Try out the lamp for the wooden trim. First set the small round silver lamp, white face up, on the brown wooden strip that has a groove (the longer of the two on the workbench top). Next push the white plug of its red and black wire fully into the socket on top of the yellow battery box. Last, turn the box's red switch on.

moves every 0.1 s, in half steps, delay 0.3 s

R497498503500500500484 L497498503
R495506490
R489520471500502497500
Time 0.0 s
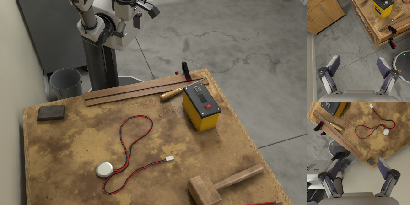C550 R483646447500600500455500411096e436631497 L602668586519569430407535509096e520625659

R481538447498504496500 L499500501
R475552430498506496500
R470564418497506494500
R467576412497506494500
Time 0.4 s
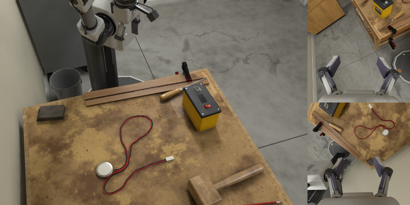C550 R482649444501600500454501411080e435632495 L602668587518569430407534509096e520625659

R464584409497506494500
R464590409497506494500
R464594412497504494500
R465596418496504496500
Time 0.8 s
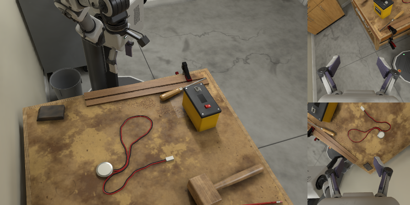C550 R477662428504600499451501413080e430638486 L602668586518569430407534509096e520625659

R465598423496504496500
R463602428493504496500
R465606432
R465610435494502497500
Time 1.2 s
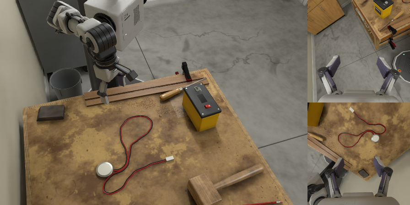C550 R470680411508600498448502415080e423648475 L601668586518569430407534509096e520625659

R468612440496502496500
R468616443494502495500
R469616452
R470618456494500497500
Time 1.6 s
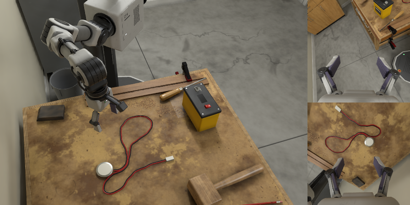C550 R464700398510599496447502415080e417659466 L601668586518569430407534509096e520625659

R475610466494500497500
R479600472494500497500
R484580482496500496500
R487560488497498497500
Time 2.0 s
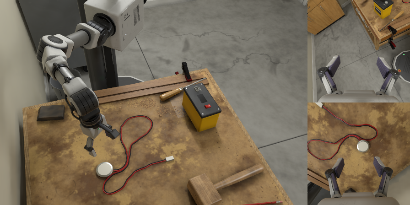C550 R458723388512599494446501416080e411673459 L601668586518569430407534509096e521625659

R491536495
R494520497497500500500
hold
R497502503
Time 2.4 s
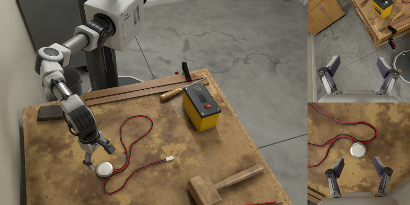C550 R455738384515599492447501415080e406684456 L601668586518569430407534509096e521625659

hold
hold
hold
hold
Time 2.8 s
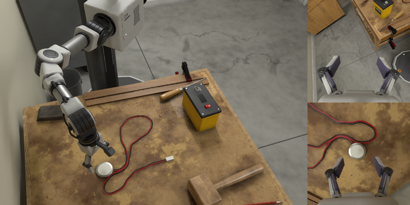C550 R455740383514599491447500415080e405686456 L602668586518569430407534509096e521625659

hold
R497496506
R499494507
R499496507
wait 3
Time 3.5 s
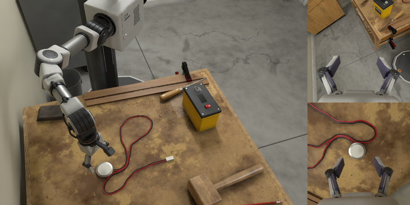C550 R455740384514599491447500415080e405686456 L602668586519569430407534509096e521625659

R503522503
R510546501
R514564502
R514560500499498499500
R511548502
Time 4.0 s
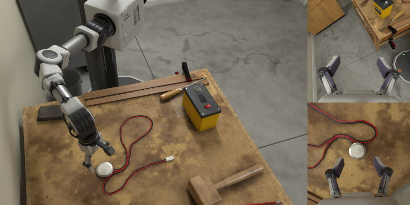C550 R455741384514599491447500415080e405686456 L601668586519569430407534509096e521625659

R507534501 L499498504
R504518504
hold
hold
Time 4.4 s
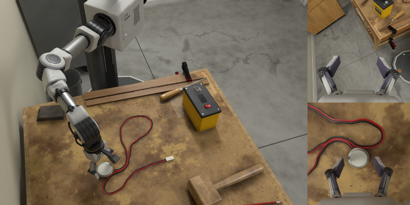C550 R458752383515599491447500415080e407690454 L602668586519569430407534509096e521625659

hold
R497498503500500500460
R497498503500500500460
R500496503500500500460
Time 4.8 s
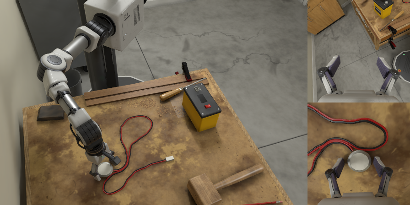C550 R459755383515598491447500415080e407690454 L602668586519569430407534509096e521625659

R499496504500500500460
R499496504500500500490
R497496503500500500490
R499494504500500500490
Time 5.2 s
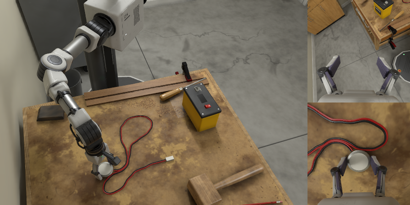C550 R459755383515598491447500415064e407690454 L602668586519569430407534509096e521625659

R506478505500502500500
R514458508499504499500
R530438515497508497500
R546430527497510497500
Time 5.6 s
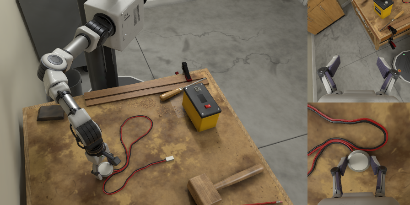C550 R459755383515598491447500415064e408690454 L602668586519569430407534509096e521625659

R565422539498514496500
R578424551497518494500
R589426563498522493500
R590432573498524493500
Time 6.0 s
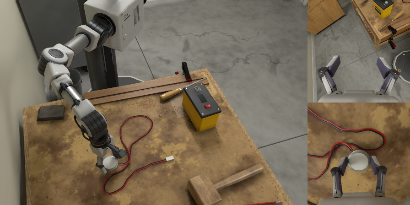C550 R465744386515598489443499418064e410684455 L602668586519569430407534509096e521625659

R589442583501526493500
R587450595501528493500
R581462603501530493500
R575470611503532494500
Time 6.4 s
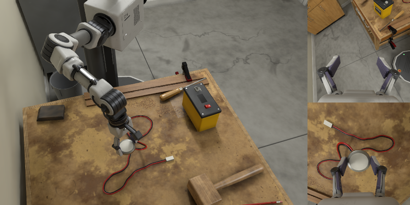C550 R482731397516597485431500427064e416671459 L602668586519569430407534509096e521625659

R566482619504534493500
R558492622505536494500
R547504629507538496500
R534514630508540497500
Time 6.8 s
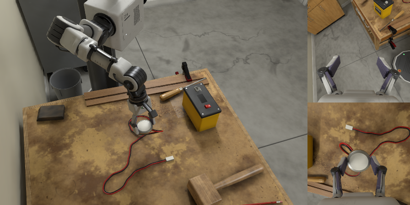C550 R498725416515597481418502443064e423657467 L602668586519569430407534509096e520625659

R522526635507542498500
R508532633507544498500
R493540630507546501500
R480546627509548503500
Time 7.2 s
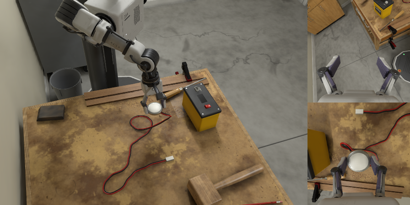C550 R507726439512597480406505465064e431645477 L602668586519569430407534509096e520625658

R467554620507548504500
R459556612507548504500
R452552595504544504500
R452548581504538504500
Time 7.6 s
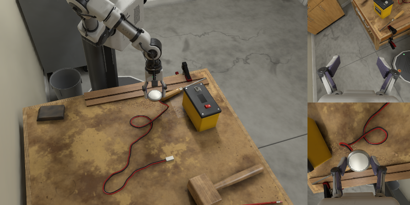C550 R506734463505598480400504495064e440636489 L602668586519569430407534509096e520625658

R460544561503528503500
R469540542503520503500
R481536523503512503500
R490530510
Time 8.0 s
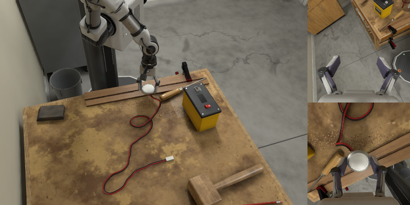C550 R498744480497598482402501522064e448631499 L602668587518569430407534509096e520625658

R497524503
R499518501
hold
hold
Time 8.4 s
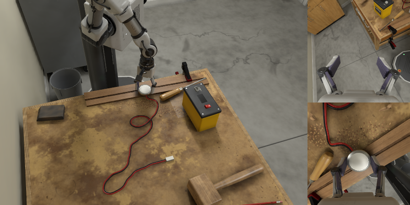C550 R495751485494598483404499529064e454632500 L602668586518569430407534509096e520625658

R497498500
hold
hold
hold
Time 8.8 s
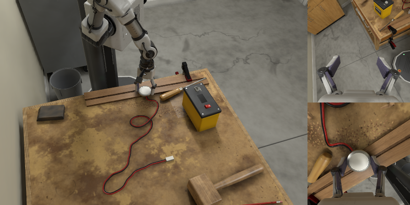C550 R495753485494598483404499529064e456633499 L602668587518569430407534509096e520625659

hold
hold
hold
hold
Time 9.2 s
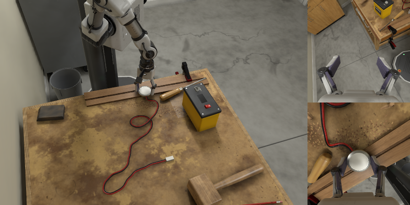C550 R495753484494598483404499529064e456633499 L602668586518569430407534509096e520625659

hold
hold
R499500501500500500516
hold
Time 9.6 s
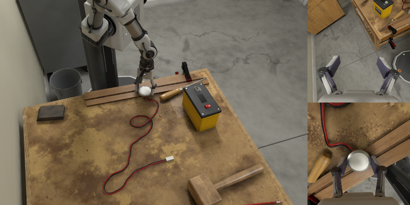C550 R495753485494598483404499529064e456633499 L602668587518569430407534509096e520625659

hold
hold
R500490500
R501472499
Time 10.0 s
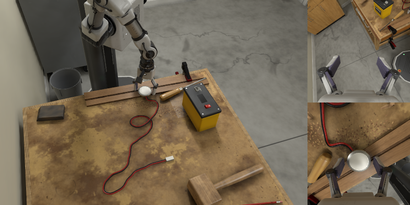C550 R495753485494598483404499529080e456633499 L602668587518569430407534509096e520625659

R508452491500502497500
R516436480505506494500
R528430461510512490500
R540432436516518485500
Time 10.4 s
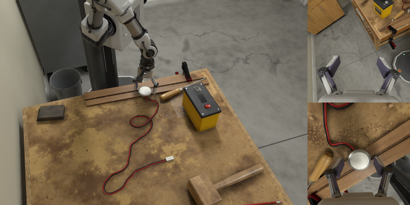C550 R495750484494598483404499529080e455632500 L602668586518569430407534509096e520625659

R548442413521526481500
R553454396525532476500
R553466388527536474500
R547476382529540472500
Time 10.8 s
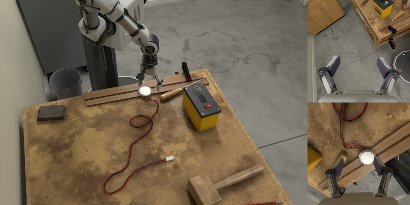C550 R501737476501600491407504537080e443632496 L602668587518569430407534509096e520625659

R537484378529542469500
R525492376530542468500
R513496375530542468500
R501500373529542469500
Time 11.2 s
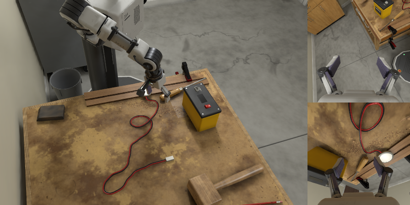C550 R511731454518598508420510559080e435643479 L602668586518569430407534509096e520625659

R493504370527542471500
R484508370527540471500
R481512373525536474500
R481516376522532477500
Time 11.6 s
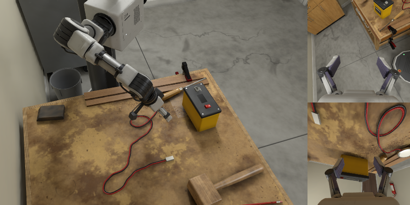C550 R513730431541589520441509580080e429658465 L602668586519569430407534509096e520625659

R487524384518528481500
R497534401512522487500
R506542426508514491500
R515542457
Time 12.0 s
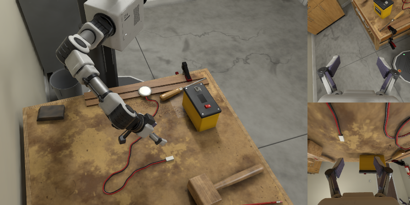C550 R510732407559577523461502592080e430672457 L601668586519569430407535509096e520625659

R518534484
R513522498
R506510503
R501504501
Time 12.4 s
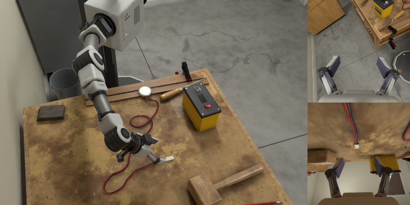C550 R511740394565573523468499595080e443684452 L602668586519569430407534509096e520625659

hold
hold
hold
hold
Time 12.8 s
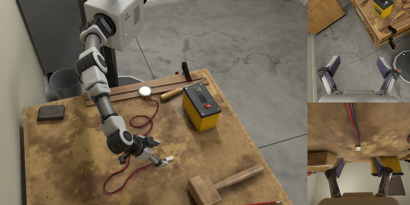C550 R512742393565573522469499595080e445686452 L601668586519569430407535509096e520625659

hold
hold
hold
hold
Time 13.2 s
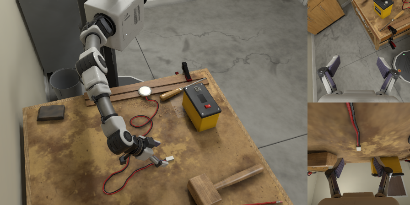C550 R512743393565573522469499595080e446686452 L602668586519569430407534509096e520625659

hold
hold
hold
hold
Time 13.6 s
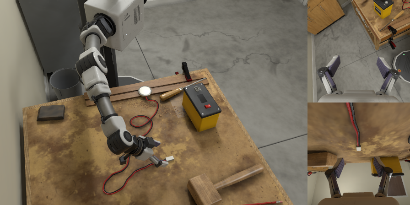C550 R512743393565573522469499595080e446686452 L602668586519569430407534509096e520625659

hold
hold
hold
R512510508497500500460
R526526513497500500460
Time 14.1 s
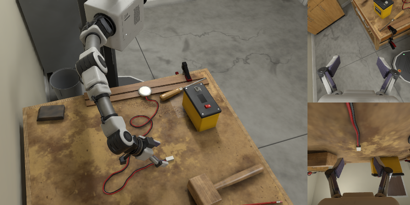C550 R512743393565573522469499595080e446686452 L602668586519569430407534509096e520625659

R530538515499500501460
R524542512500500500463
R516538509
R509528508
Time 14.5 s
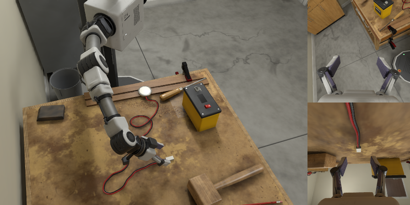C550 R515746394565573521469500595053e447686452 L601668586519569430407534509096e520625659

R503514506
hold
hold
hold
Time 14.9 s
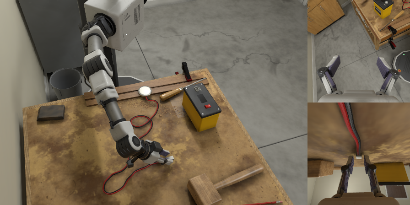C550 R519753395565573522468500595029e451689452 L602668586519569430407534509096e520625659

hold
R499496504500500500472
hold
hold
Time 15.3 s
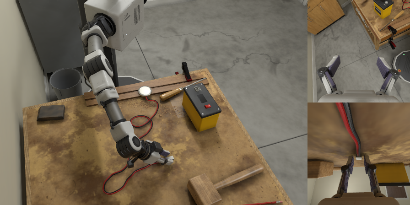C550 R519753395565573521468500595029e451690452 L602668586519569430407534509096e520625659

R497498503
hold
hold
R499494504
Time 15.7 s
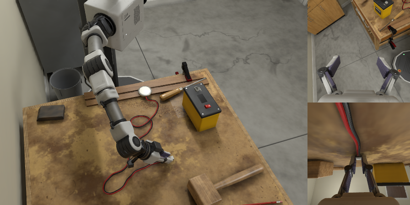C550 R519753395565573522468500595015e451689452 L602668586519569430407534509096e520625659

R500474506497498500500
R502450510494494497500
R509424517487484493500
R515414528480474489500
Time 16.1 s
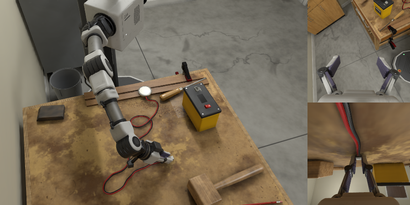C550 R519753395565573522468500595015e451689452 L602668586519569430407534509096e520625659

R525412537473464485500
R533416544467458483500
R536426547463454482500
R534434548460452482500
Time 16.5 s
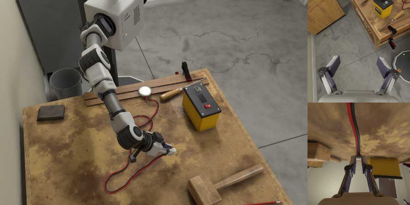C550 R521740398566572522458511590015e449683453 L602668586519569430407534509096e520625659

R531442548458452480500
R532446551458452480500
R532452551458452480500
R530456553458452480500
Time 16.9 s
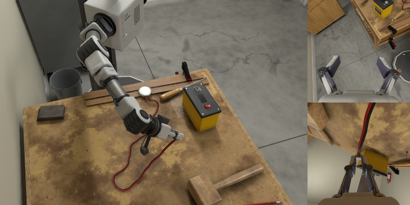C550 R528727406567570524437537568015e448674457 L602668586518569430407534509096e520625659

R529460551458452480500
R526464551458454480500
R525466553457454479500
R523470554457454479500
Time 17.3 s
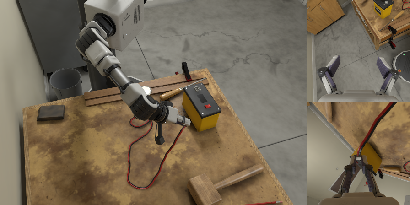C550 R534718415568569526427560532015e448666461 L602668586519569430407534509096e520625659

R523472554457454479500
R522474553455454480500
R520476554455454480500
R517478555455454480500
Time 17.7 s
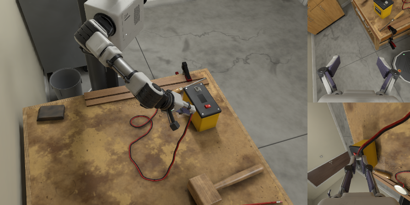C550 R539713425569567527432573491015e447660465 L602668586519569430407534509096e520625659

R516482556457456482500
R515484555455456480500
R515488555455456480500
R513490553455454480500
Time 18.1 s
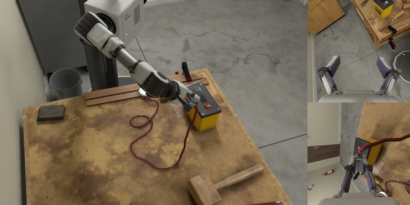C550 R543709434569567528450572452015e447655469 L602668586518569430407534509096e520625659

R512494555454454482500
R509496555454456482500
R506500555454456482500
R505504554454456482500
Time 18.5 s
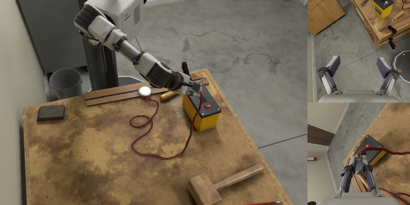C550 R546707444569567528477557422015e447650473 L602668586519569430407534509096e520625659

R503510552454456482500
R502516551456458483500
R500522544461462486500
R498524537467468488500
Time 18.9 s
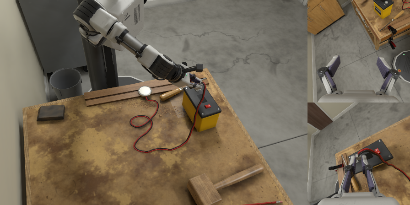C550 R548708454569567527507531405015e447646477 L602668586519569430407534509096e520625659

R497528527477476492500
R495528520486486495500
R495522512491492497500
R496512507
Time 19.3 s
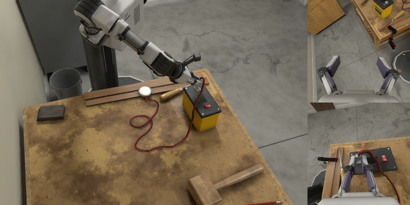C550 R549712462568568527531506405015e447643480 L602668586519569430407534509096e520625659

R497504503497498500500
hold
hold
R500498503
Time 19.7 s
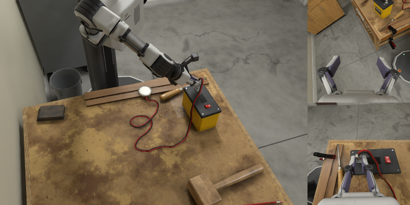C550 R548716464568568527536501407015e447644480 L602668586518569430407534509096e520625659

hold
hold
R497498503
hold
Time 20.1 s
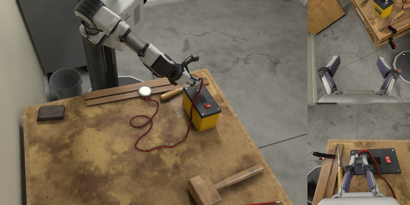C550 R548717464568569527537500407015e448644480 L602668586519569430407534509096e520625659

hold
hold
R499498501
hold
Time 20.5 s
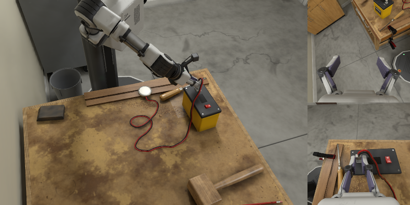C550 R548717464568569527536500407015e448644480 L602668586518569430407534509096e520625659

R499500499
hold
hold
hold
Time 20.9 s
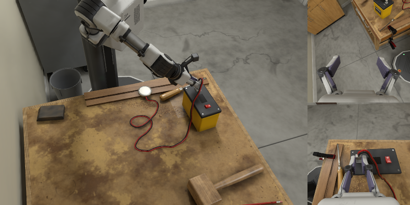C550 R548717464568569527536500407015e448644480 L602668586518569430407534509096e520625659

hold
hold
hold
hold
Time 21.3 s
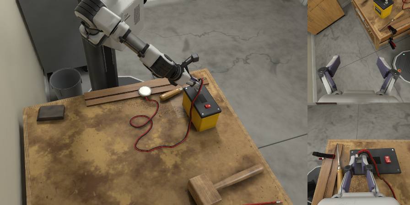C550 R548717463568569527536500407015e448644480 L602668586519569430407534509096e520625659

hold
hold
hold
hold
